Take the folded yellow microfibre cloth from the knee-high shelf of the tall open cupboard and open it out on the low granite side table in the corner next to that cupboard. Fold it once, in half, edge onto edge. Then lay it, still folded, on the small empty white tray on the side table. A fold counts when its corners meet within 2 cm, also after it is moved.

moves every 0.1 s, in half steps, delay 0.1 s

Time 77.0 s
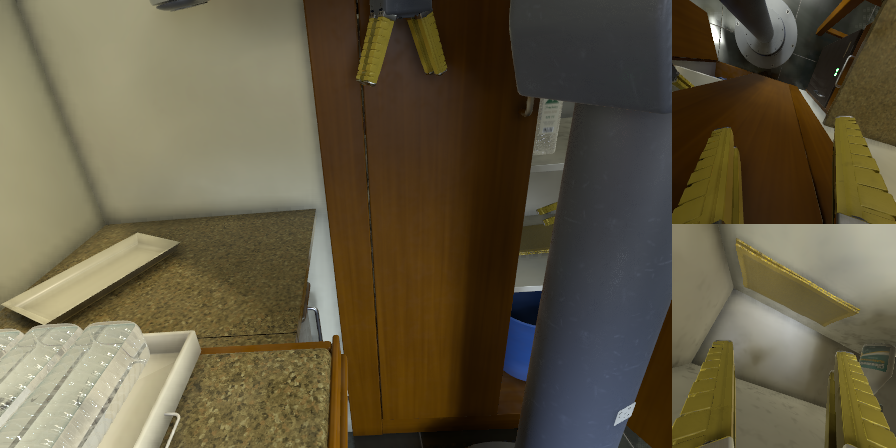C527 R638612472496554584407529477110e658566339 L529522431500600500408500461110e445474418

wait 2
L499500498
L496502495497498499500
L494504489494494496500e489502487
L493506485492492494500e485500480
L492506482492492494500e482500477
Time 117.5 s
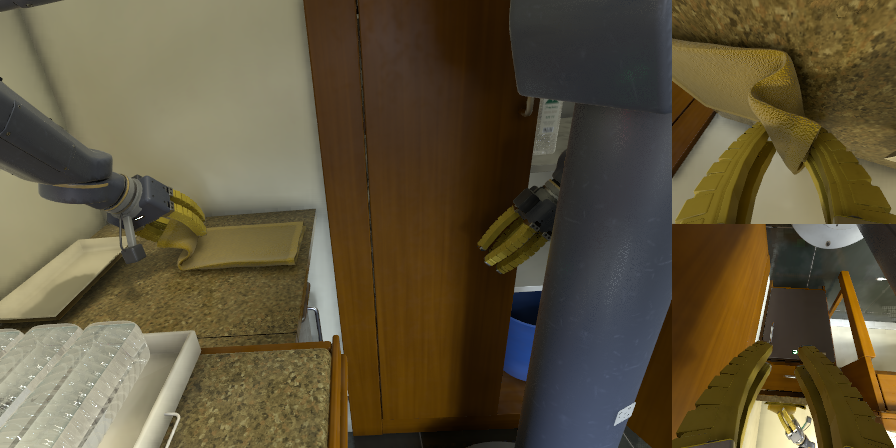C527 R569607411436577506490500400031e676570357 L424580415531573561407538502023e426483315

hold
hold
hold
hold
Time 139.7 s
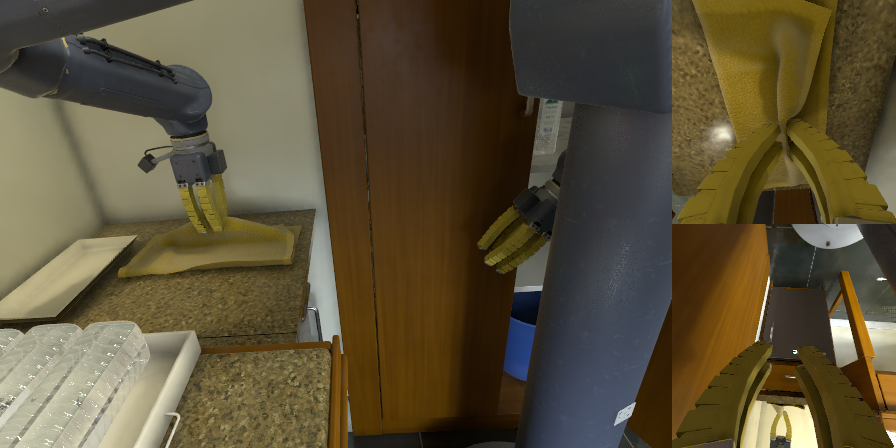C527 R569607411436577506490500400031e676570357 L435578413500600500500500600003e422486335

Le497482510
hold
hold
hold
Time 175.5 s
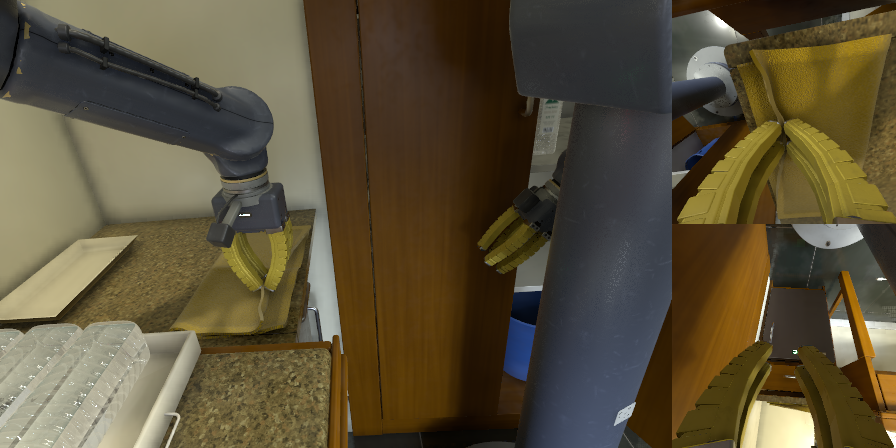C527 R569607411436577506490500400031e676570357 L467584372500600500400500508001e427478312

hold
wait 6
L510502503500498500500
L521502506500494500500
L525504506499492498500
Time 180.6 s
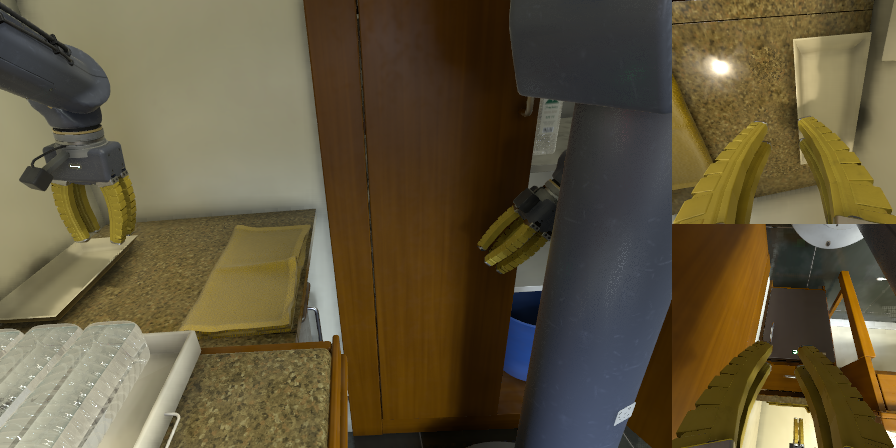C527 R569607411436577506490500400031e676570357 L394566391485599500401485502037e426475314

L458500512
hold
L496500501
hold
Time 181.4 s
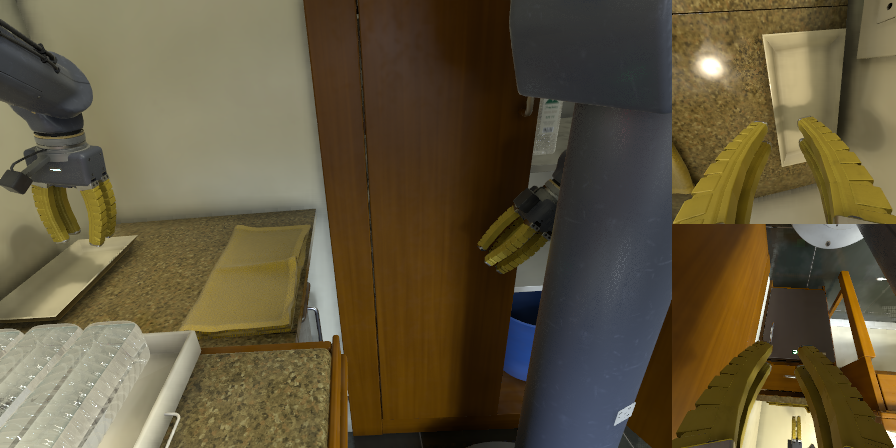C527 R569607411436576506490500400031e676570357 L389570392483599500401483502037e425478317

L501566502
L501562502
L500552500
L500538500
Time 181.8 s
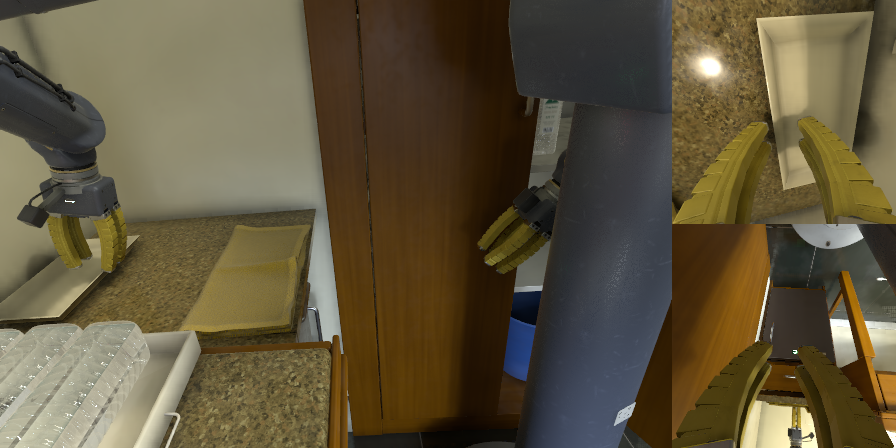C527 R569607411436576506490500400031e676570357 L389582392483599501401483502037e425484320

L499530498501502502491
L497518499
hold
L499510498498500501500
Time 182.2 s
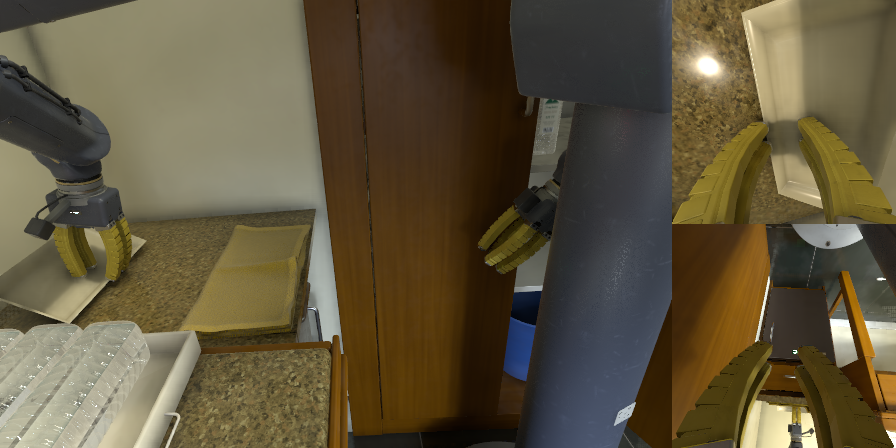C527 R569607411436576506490500400031e676570357 L389585392482598501402482502036e425485321

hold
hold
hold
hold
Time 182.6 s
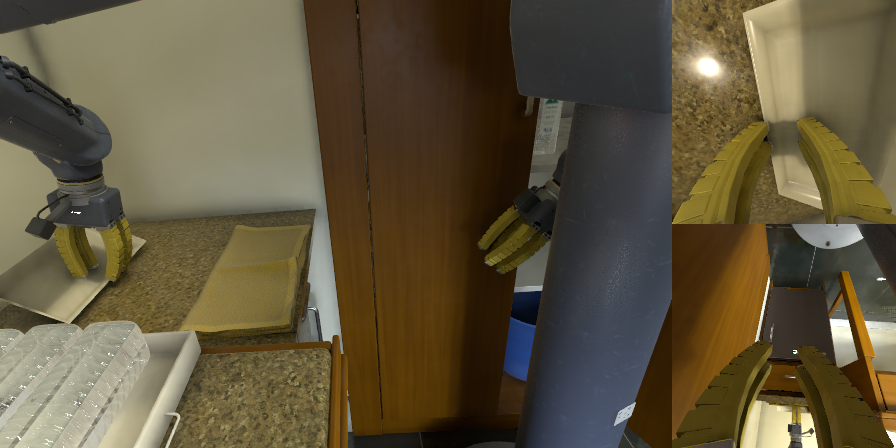C527 R569607411436576506490500400031e676570358 L389586392483598500402483502029e425485321

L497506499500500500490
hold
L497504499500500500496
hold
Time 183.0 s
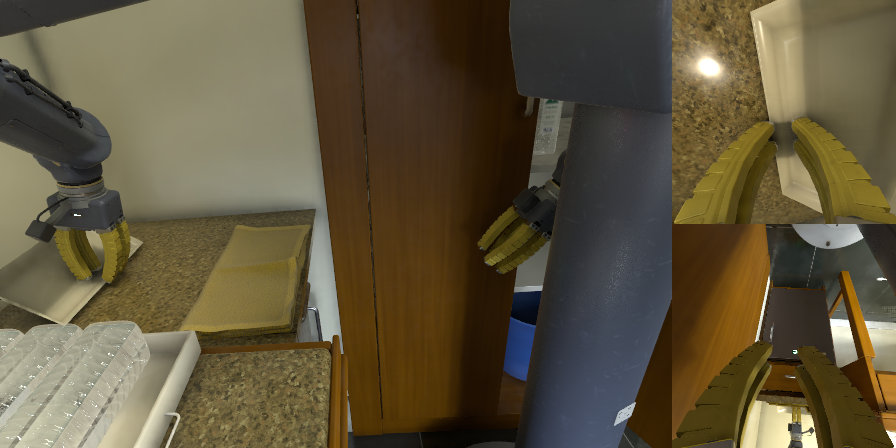C527 R569607411436576506490500400031e676570357 L389586392483599500402483502020e425486321

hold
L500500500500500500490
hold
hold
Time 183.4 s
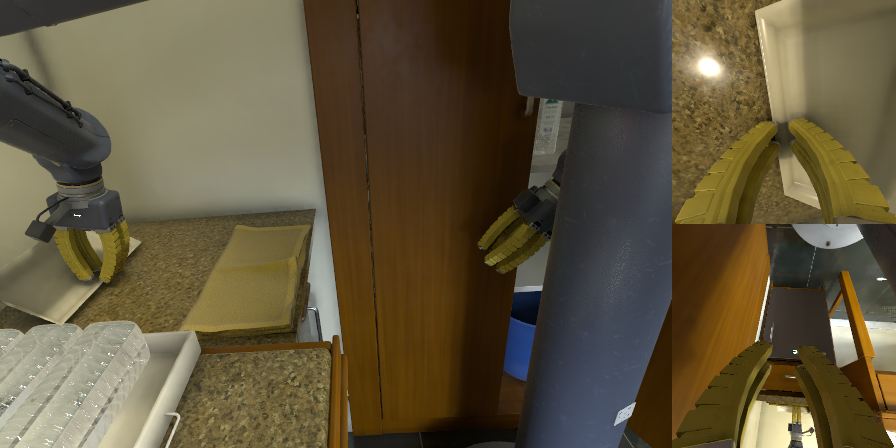C527 R569607411436576506490500400031e676570357 L389586392483599500401483502011e425485321

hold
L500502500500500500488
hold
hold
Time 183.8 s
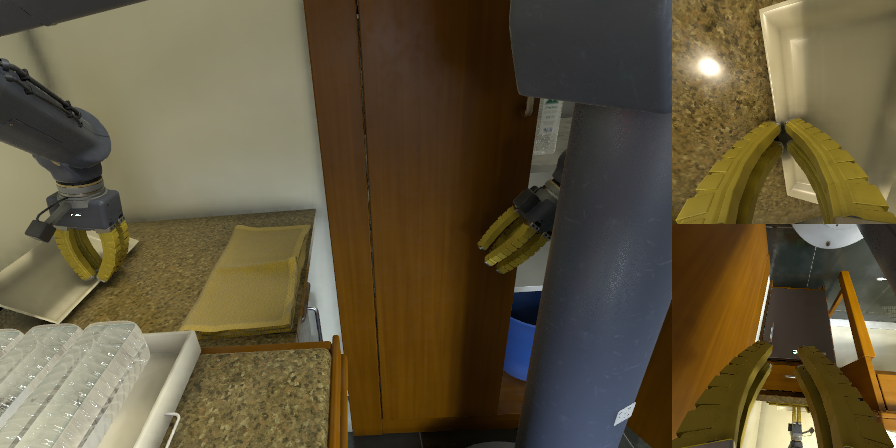C527 R569607411436576506490500400031e676570357 L389586392483599500401483502000e425485321

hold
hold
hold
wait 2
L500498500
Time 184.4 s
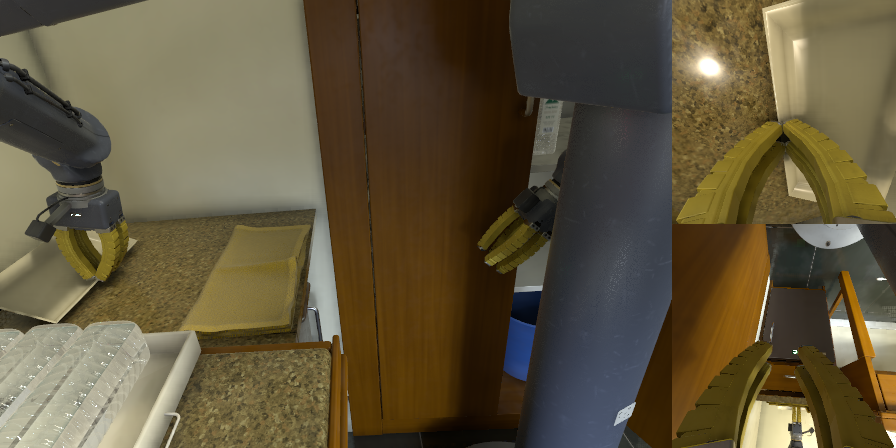C527 R569607411436576506490500400031e676570357 L389586392483599500401483502000e425485321

L503496501
L504492501
L504490501
L502490499
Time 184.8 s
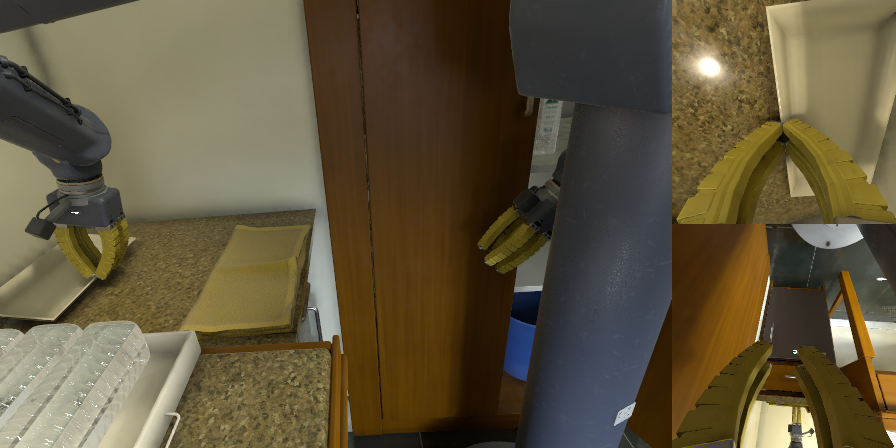C527 R569607411436577506490500400031e676570358 L389585392483599500402483502000e425485321

L500492500
L498490501
L496488501500500500534
L496486501
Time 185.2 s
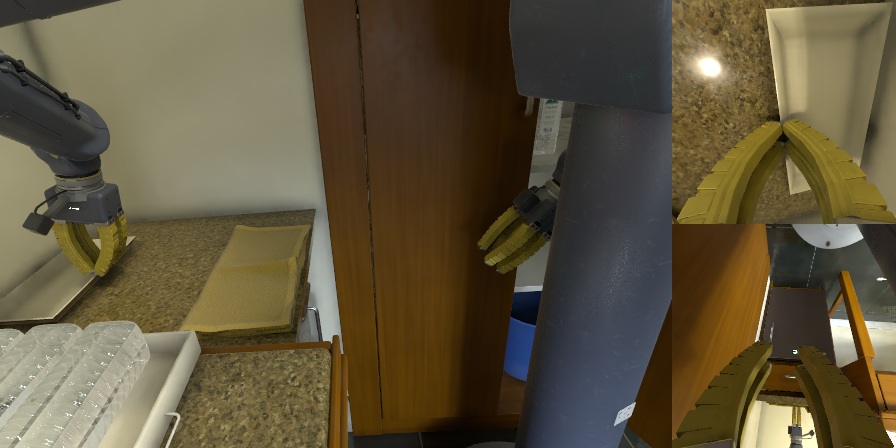C527 R569607411436577506490500400031e676570357 L389583392483599500401483502000e425484320

L494486500
L496490499
hold
hold
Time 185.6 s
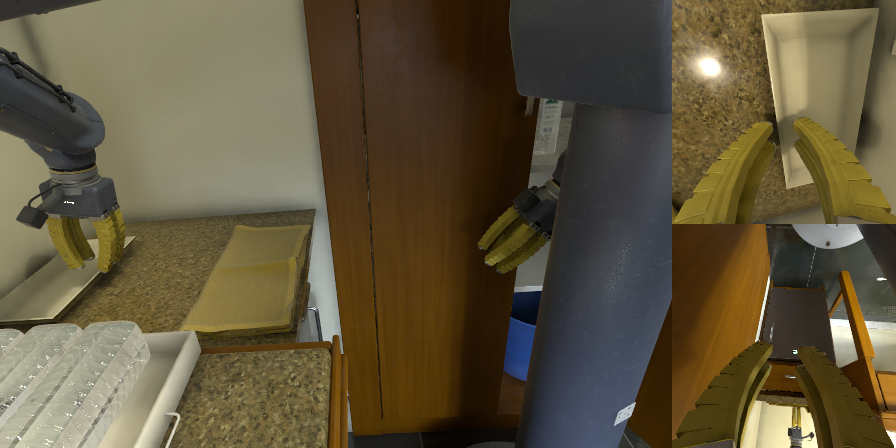C527 R569607411436577506490500400031e676570357 L388581392483599500401483502035e425483320

hold
hold
L499502498501500508491
L499502498501500515500
L501502497500500519500
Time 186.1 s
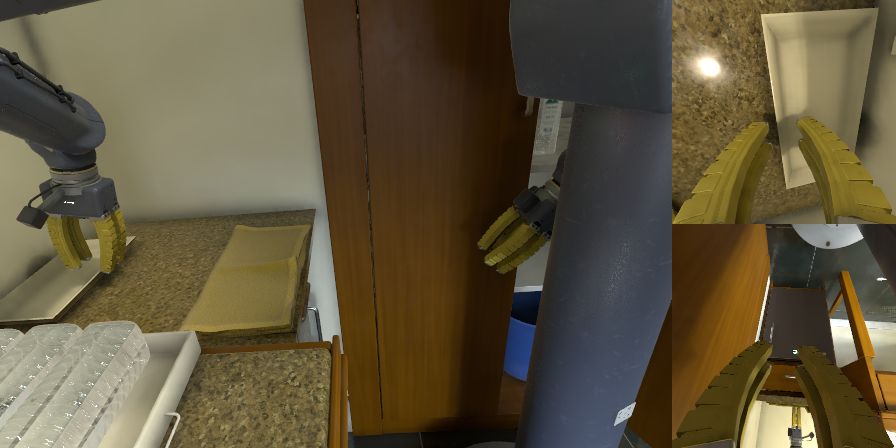C527 R569607411436577506490500400031e676570358 L388581392479598500402479502035e425483319

L501504497500500519500
L501510497501500516500
L499516496500500513500
L499524498
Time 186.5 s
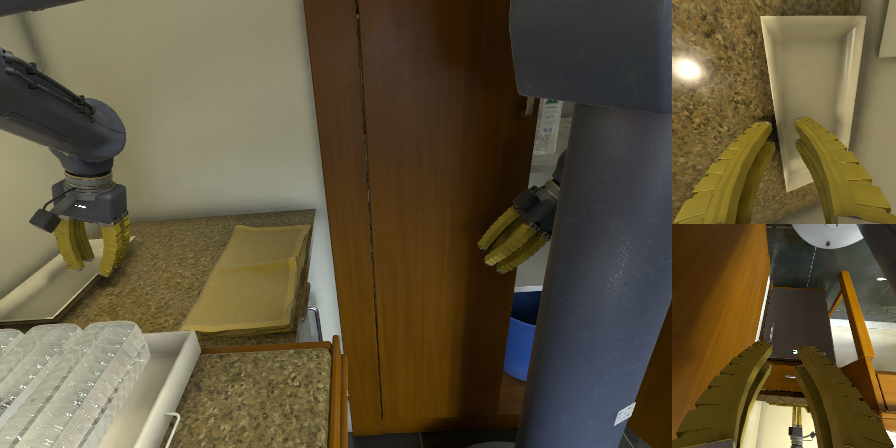C527 R569607411436577506490500400031e676570358 L388582391468595501405468502027e425483319

L500524500
L500516500
L500506500
hold
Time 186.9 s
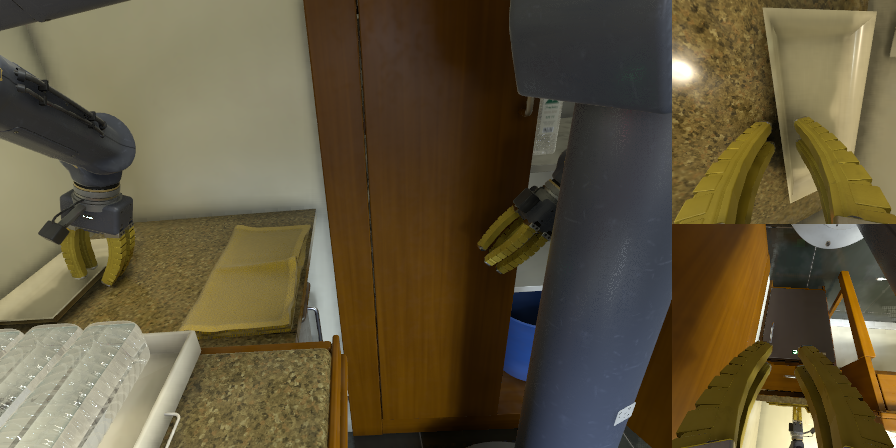C527 R569607411436576506490500400031e676570357 L388586391466594500406466502027e425485320

L500500500501500502492
hold
hold
hold
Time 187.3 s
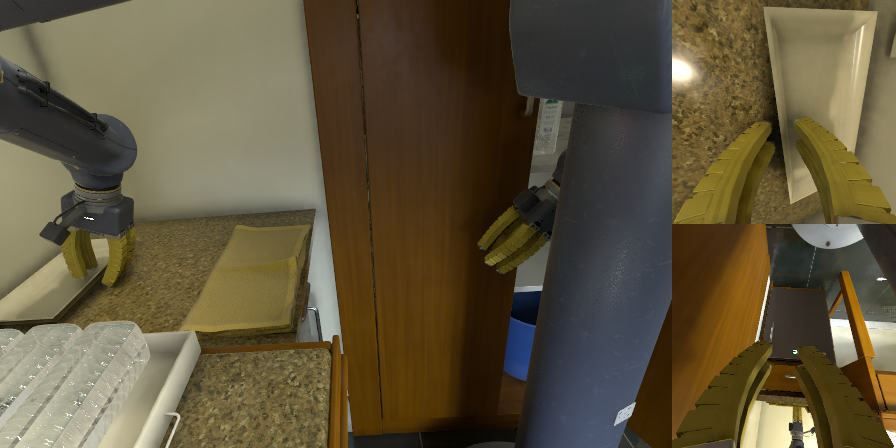C527 R569607411436577506490500400031e676570357 L388586391465594501406465502026e425485320

hold
hold
L500500500500500500492
hold
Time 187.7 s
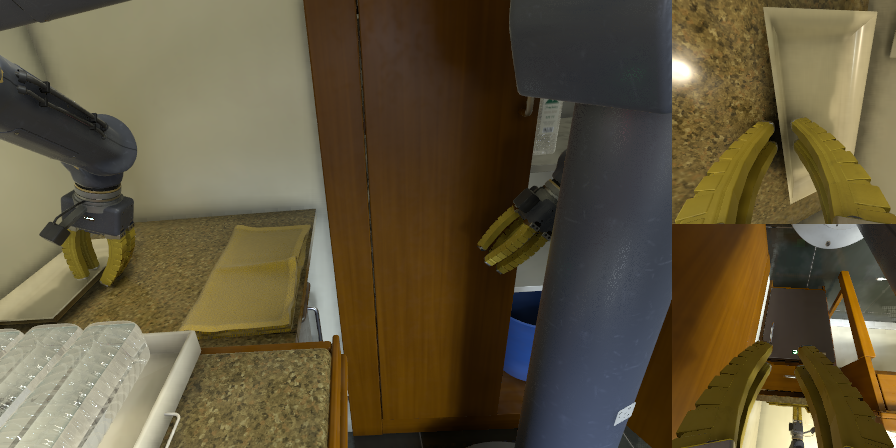C527 R569607411436577506490500400031e676570357 L388586391465594501406465502019e425485320

hold
hold
L500500500500500500494
hold
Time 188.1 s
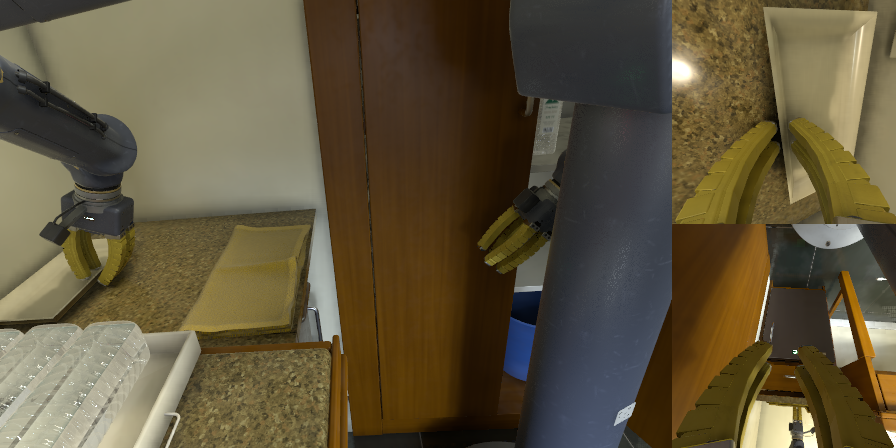C527 R569607411436577506490500400031e676570357 L388586391465594501406465502012e425485320

hold
hold
L500500500500500500492
hold
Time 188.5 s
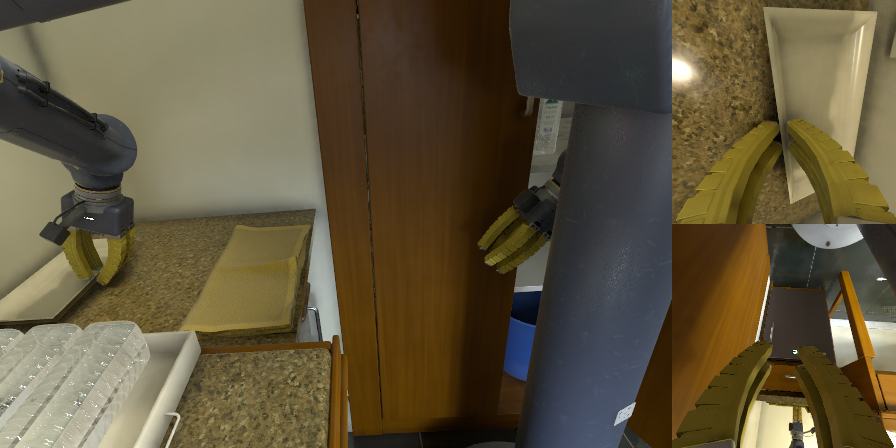C527 R569607411436577506490500400031e676570357 L388586391465594501406465502006e425485320

hold
hold
hold
hold
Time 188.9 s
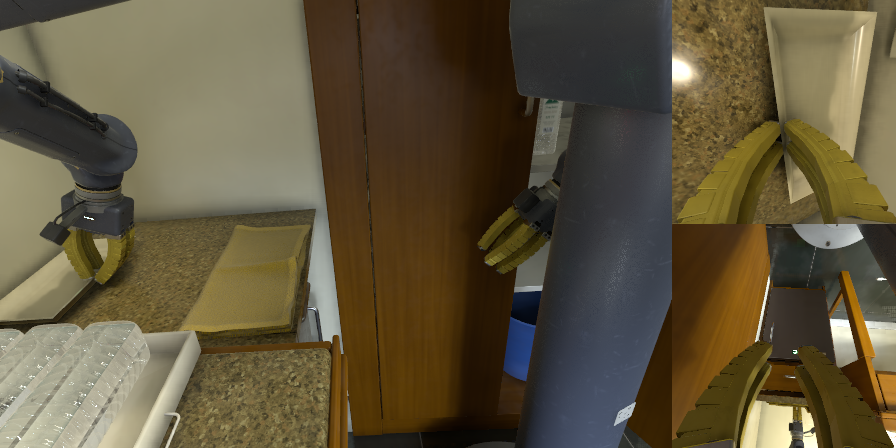C527 R569607411436576506490500400031e676570357 L388586391465594501406465502001e425485320

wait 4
L507494496499506498500
L516490490499514498500
L524492483501520497500
L530498482500524500500
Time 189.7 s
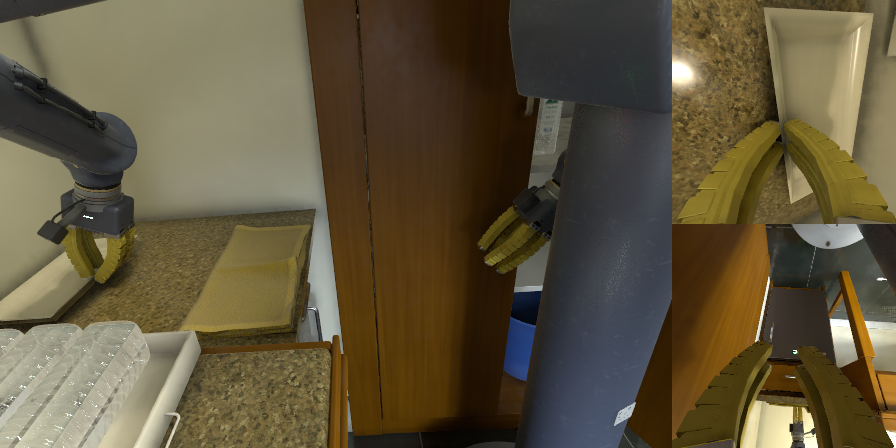C527 R569607411436576506490500400031e676570358 L390585390466594503406465508001e425482317

L530498482500526500500
L532500481499526498500
L531500479499526498500
L532500481499526498500
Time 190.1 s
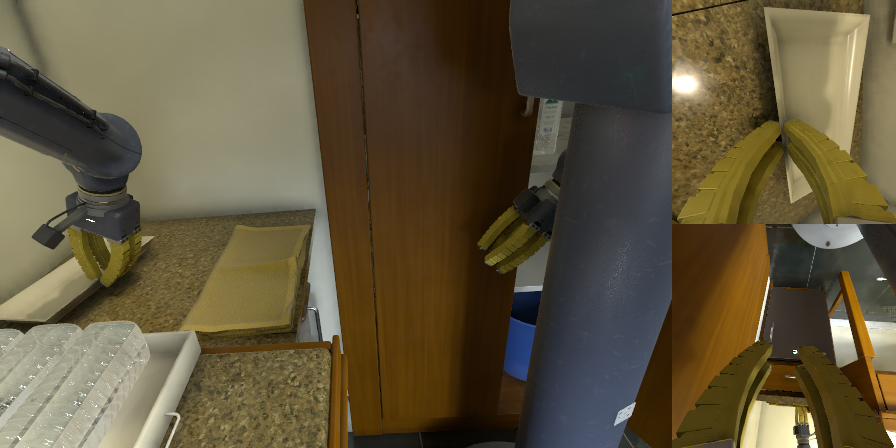C527 R569607411436577506490500400031e676570358 L397585386467594509409466525001e427476312

L532500481500526500500
L530502482500524500500
L522506484499520498500
L516510490499512498510
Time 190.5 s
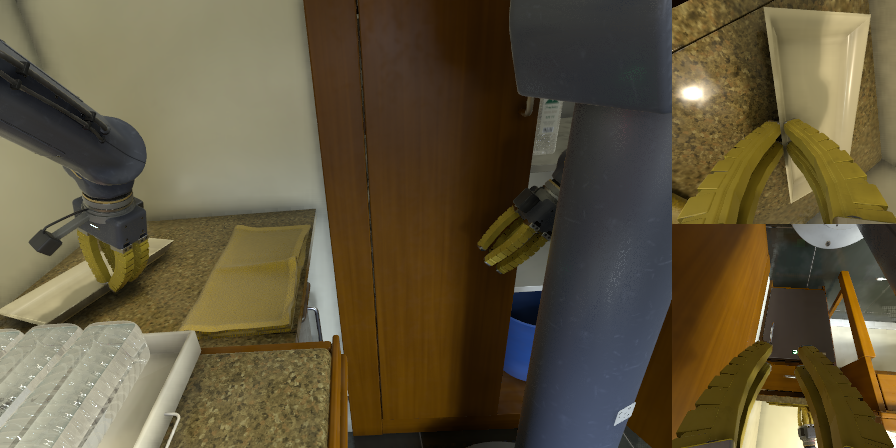C527 R569607411436576506490500400031e676570358 L403585382469594515415465540001e428472309

L507508496500506500507
hold
hold
L498500501499500498508
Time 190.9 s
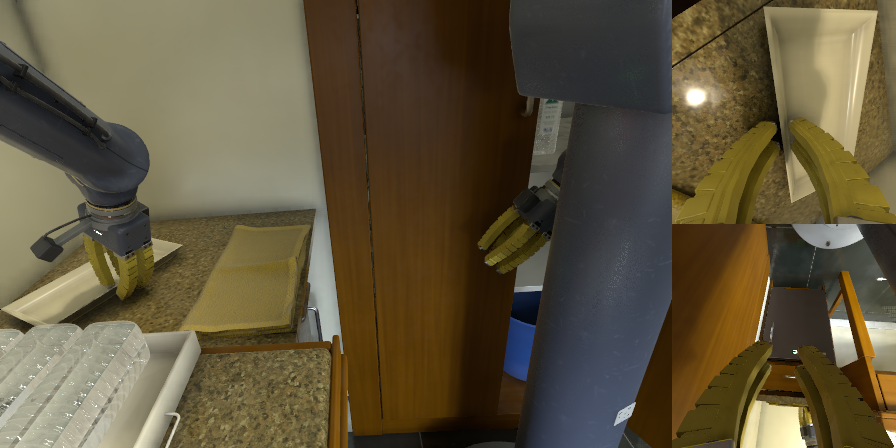C527 R569607411436577506490500400031e676570357 L404586382469594516417465544017e428472309

hold
L500500500
hold
hold
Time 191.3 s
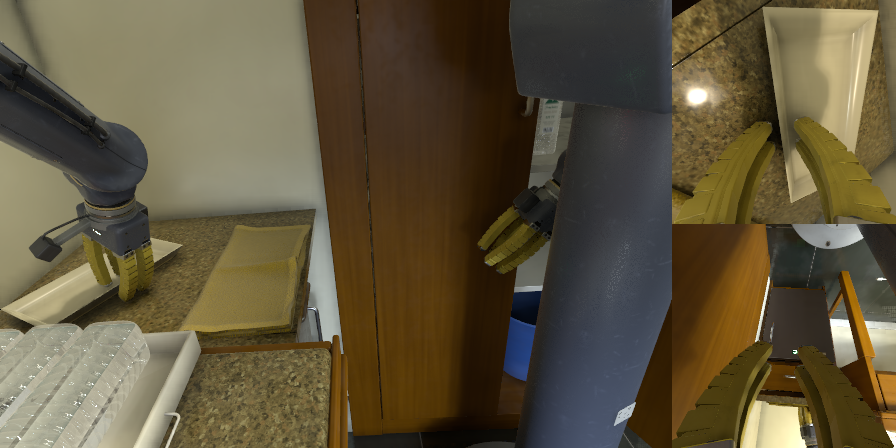C527 R569607411436577506490500400031e676570357 L404586382470594516417466544027e428472309

hold
L500496500
L500476500
L500454500500500500507
L502434499500496500500e511466475
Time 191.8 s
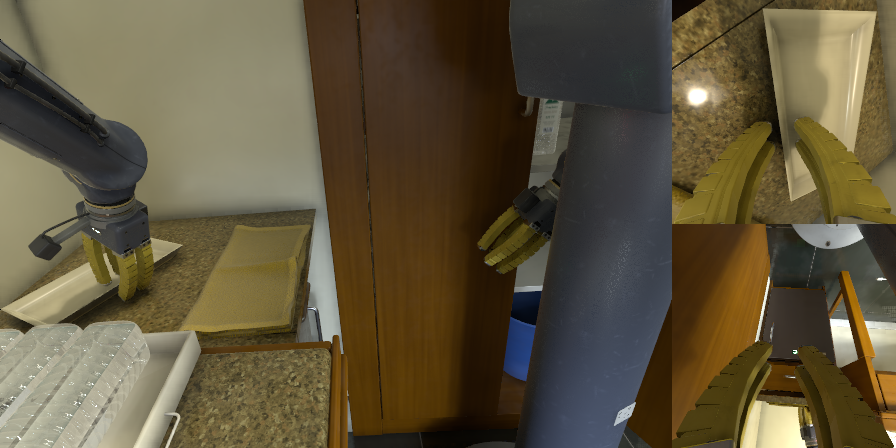C527 R569607411436577506490500400031e676570358 L404583381470594516417466544027e428469308

L508430497499492498511
L516444490501480496500
L524464483501470491510
L530480483502464489500
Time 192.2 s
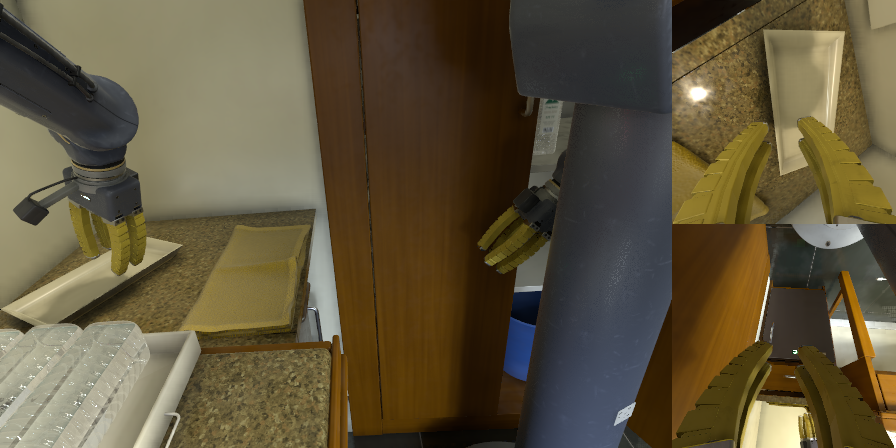C527 R569607411436577506490500400031e676570358 L407571380470595514412467535042e431462303

L532484483502462489500
L532488483501462489500
L532486481501462489504
L532486481502462489500
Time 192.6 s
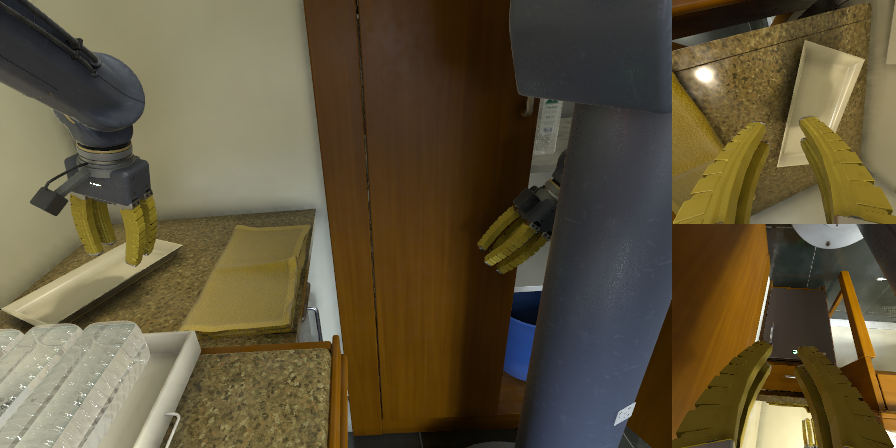C527 R569607411436577506490500400031e676570357 L413567377475596508404474510045e431460302

L532486481502462489500
L532488483500462487500
L532488483500462487504
L532486483502462489500
